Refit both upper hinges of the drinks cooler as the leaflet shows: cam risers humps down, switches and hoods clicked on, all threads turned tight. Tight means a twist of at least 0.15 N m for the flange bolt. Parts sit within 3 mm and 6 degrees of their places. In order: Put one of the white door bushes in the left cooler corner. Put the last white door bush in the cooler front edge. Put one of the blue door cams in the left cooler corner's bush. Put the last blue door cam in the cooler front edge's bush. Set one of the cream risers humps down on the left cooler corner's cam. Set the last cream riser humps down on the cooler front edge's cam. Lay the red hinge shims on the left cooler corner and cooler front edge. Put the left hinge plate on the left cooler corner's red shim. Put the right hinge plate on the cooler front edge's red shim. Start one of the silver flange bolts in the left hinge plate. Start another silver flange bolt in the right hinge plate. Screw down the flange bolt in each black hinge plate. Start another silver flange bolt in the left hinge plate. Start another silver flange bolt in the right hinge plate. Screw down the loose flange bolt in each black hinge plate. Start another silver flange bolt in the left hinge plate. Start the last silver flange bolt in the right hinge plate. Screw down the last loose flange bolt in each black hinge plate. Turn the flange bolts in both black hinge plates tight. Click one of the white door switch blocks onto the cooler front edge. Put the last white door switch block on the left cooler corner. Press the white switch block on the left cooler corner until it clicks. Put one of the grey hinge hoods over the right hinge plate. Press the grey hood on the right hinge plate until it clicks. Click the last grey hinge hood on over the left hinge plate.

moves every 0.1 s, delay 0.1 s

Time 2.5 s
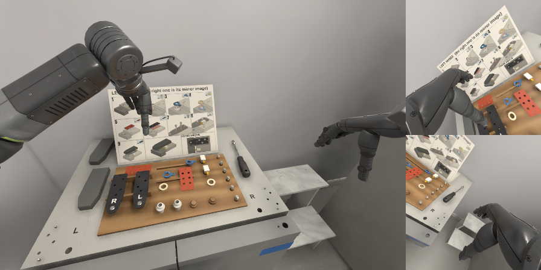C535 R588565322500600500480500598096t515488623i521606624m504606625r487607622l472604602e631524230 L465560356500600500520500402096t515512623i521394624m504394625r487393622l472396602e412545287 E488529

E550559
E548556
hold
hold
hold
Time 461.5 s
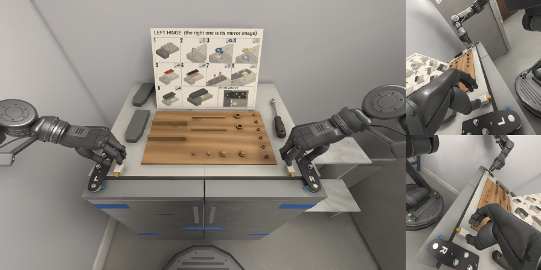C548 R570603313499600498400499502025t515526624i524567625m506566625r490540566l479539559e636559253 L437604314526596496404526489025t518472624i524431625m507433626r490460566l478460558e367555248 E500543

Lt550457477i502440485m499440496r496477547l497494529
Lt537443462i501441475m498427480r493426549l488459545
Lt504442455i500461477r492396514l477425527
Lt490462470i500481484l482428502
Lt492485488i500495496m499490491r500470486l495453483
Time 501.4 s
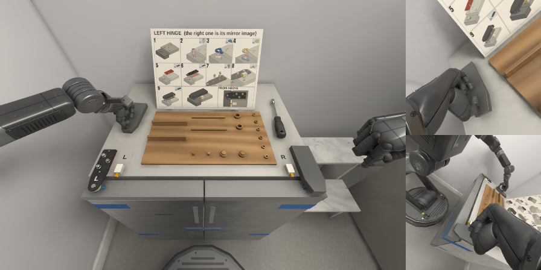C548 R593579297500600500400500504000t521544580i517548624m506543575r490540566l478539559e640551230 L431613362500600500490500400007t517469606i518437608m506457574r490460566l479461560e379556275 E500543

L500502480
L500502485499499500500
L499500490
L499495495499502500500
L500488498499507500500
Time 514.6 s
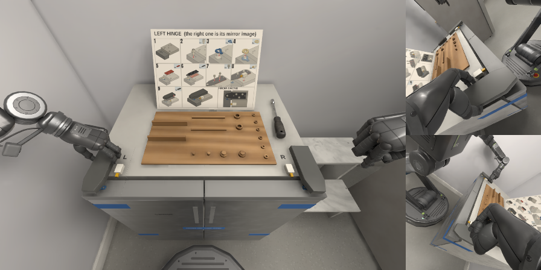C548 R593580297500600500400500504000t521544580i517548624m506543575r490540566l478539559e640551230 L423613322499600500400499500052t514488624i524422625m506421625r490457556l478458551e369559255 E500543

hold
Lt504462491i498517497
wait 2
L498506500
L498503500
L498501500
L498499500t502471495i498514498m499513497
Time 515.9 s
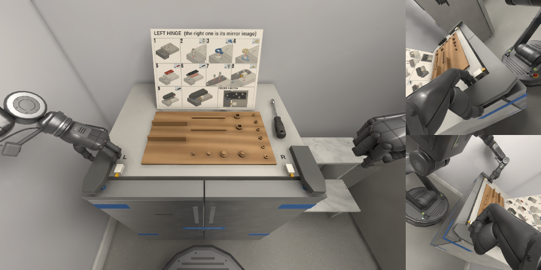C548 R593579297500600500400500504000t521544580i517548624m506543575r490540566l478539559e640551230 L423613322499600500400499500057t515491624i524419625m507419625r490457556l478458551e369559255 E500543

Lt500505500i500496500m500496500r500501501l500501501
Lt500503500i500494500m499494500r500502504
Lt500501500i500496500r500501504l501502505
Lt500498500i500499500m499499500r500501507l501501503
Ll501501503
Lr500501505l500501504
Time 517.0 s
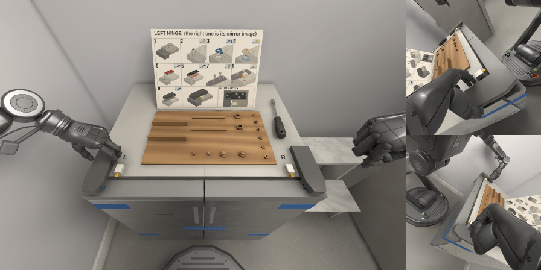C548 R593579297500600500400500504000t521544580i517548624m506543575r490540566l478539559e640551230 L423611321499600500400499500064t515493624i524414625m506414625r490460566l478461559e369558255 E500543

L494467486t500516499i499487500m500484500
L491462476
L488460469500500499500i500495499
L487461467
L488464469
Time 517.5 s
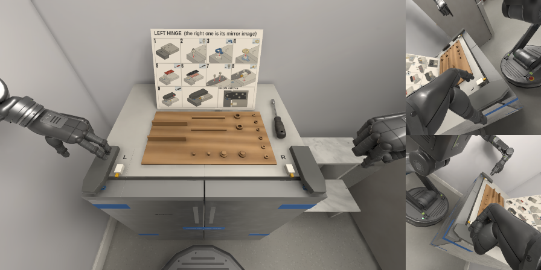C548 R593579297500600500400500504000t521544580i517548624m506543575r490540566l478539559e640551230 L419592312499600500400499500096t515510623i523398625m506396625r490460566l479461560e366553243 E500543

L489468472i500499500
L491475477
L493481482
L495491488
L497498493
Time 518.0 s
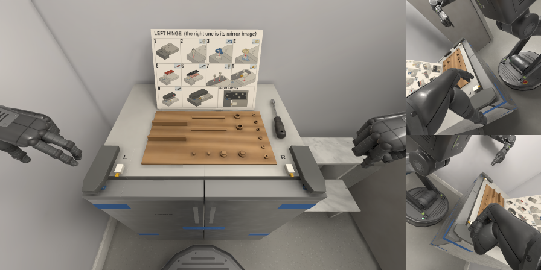C548 R593579297500600500400500504000t521544580i517548624m506543575r490540566l478539559e640551230 L414580300500600501400500500096t515510623i524396625m506396625r490460566l479461560e365551235 E500543

L498501497
hold
hold
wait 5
Rt500500502i500503501 L500500500
Rt499498518i499518504m500501511
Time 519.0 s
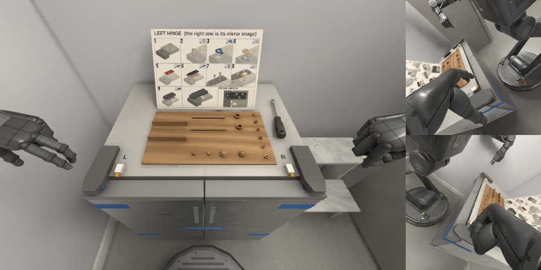C548 R593579297500600500400500504000t521544580i517548625m506543575r490540566l478539559e640551230 L413579298500600500400500500096t515510623i524396625m506396625r490460566l479461560e365551233 E500543

Rt497481539i501534505m499514534
Rt495458541i504547500m499544547
Rt495448525i505540496m501558538l501500500 L500500501
Rt497461507i506527495m502548518
Rt499480499m502527503
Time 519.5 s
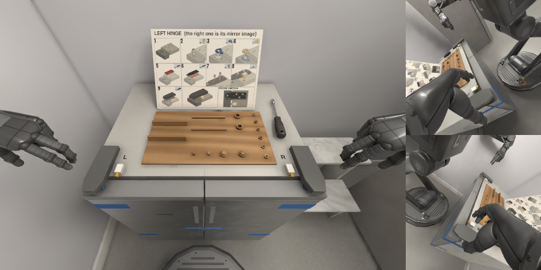C548 R593579297500600500400500504078t516501625i521598626m505590625r490540566l478539559e640551230 L413580298500600500400500500096t515510623i524396625m506396625r490460566l479461560e365551233 E500543

Rt500492498
Rt500497499m500504499
hold
hold
hold
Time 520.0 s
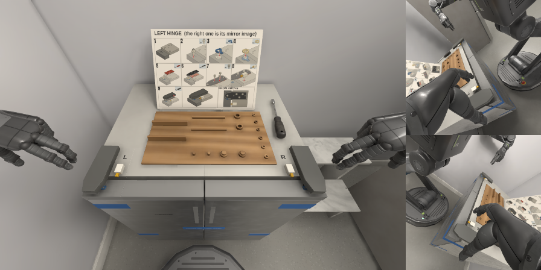C548 R593579297500600500400500504096t515488623i524606624m507606625r490540566l479539559e640551230 L413580298500600500400500500096t515510623i524396625m506396625r490460566l479461560e365551233 E500543

hold
hold
hold
hold
hold
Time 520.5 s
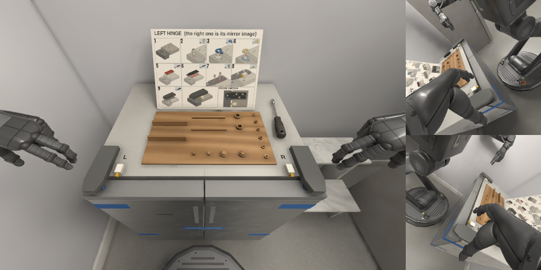C548 R593579297500600500400500504096t515488623i524606624m507606625r490540566l479539559e640551230 L413580298500600500400500500096t515510623i524396625m506396625r490460566l479461560e365551233 E500543

done
